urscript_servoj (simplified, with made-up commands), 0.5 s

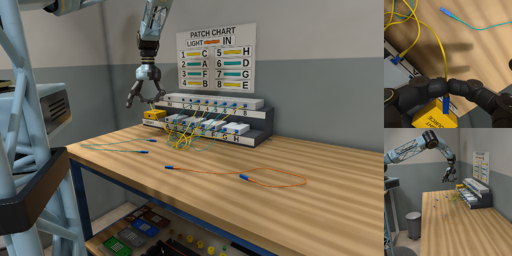R joints 56 64 57 83 -53 66 -78, 759 -300 156, -4 5 -100, 4 100 5, 0, tips 0 -12 158, 30 94 176, 0 8 161, -30 95 176. Torso joints 596. Base. Camera -366 -271 347, 94 -19 -28, -21 -98 -4
servoj([0.9804, 1.1172, 0.9906, 1.4514, -0.9274, 1.1466, -1.3574])
rq_move(255)
set_thumb([0.000, -0.012, 0.158])
set_index([0.030, 0.094, 0.176])
set_middle([0.000, 0.008, 0.161])
set_ring([-0.030, 0.095, 0.176])
set_torso([0.596])
set_base([0.000, 0.000, 0.0000])

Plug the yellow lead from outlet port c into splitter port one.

servoj([0.9637, 1.1631, 0.8816, 1.1851, -0.7502, 1.1869, -0.8988])
set_thumb([0.000, 0.004, 0.146])
set_index([0.030, 0.095, 0.176])
set_middle([0.000, -0.020, 0.140])
set_base([0.000, 0.000, -0.0002])
